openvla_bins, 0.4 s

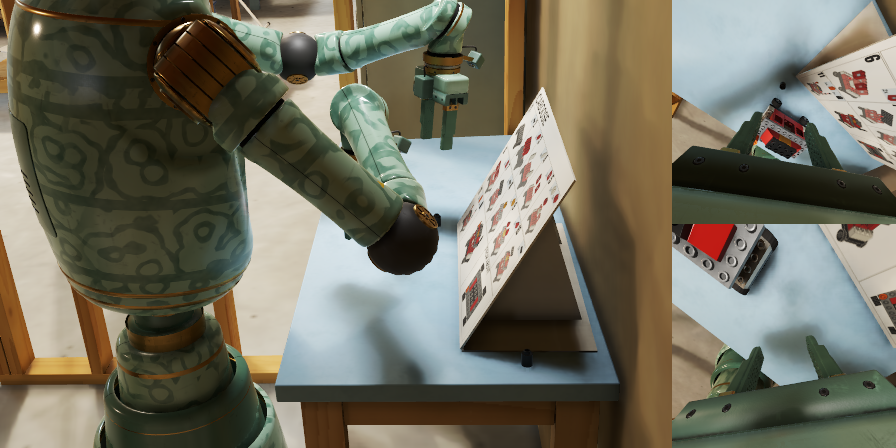R 52 18 1378, 8 90 43, 81 20 -56, 60. L 181 -156 1530, -3 92 38, 42 36 -83, 60. Base. Camera 1440, -8 -90 -42

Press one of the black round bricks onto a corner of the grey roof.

128 128 128 128 128 128 139 129 143 136 128 128 128 78 128 128 128
